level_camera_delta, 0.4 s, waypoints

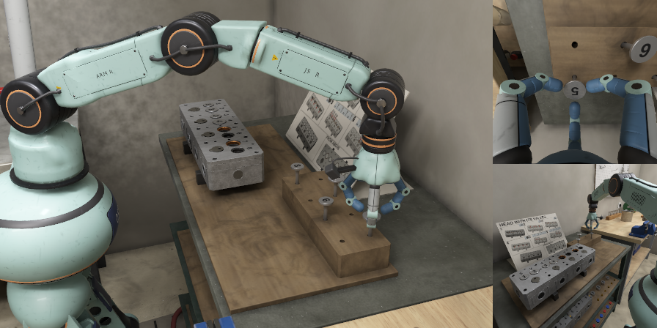R 223 568 871, -1 100 1, 24 -1 97, 39, tips 0 -28 132, 23 14 132, -23 13 132. Base. Camera 681, -2 45 89, 100 4 0

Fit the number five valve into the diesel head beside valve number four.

R500510499500500499491t500504500i497498501m504498501 B499500500
